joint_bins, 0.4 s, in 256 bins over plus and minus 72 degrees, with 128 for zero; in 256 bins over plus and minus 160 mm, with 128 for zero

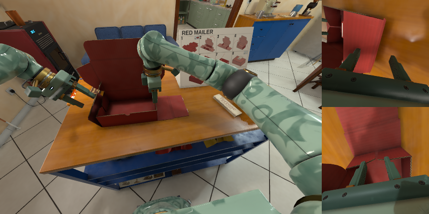R joints 91 15 -70 84 125 -133 26, 543 -54 79, 2 0 -100, -100 5 -2, 44. L joints 95 53 -79 86 144 -95 57, 555 233 97, -3 -55 -83, 3 83 -55, 72. Torso joints 246. Base. Head -11 49. Camera 180 -14 418, 65 -13 -75, -19 -98 0

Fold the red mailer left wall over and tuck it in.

128 128 128 128 128 128 128 107 122 124 132 132 127 141 126 167 128 128 128 128 128 128
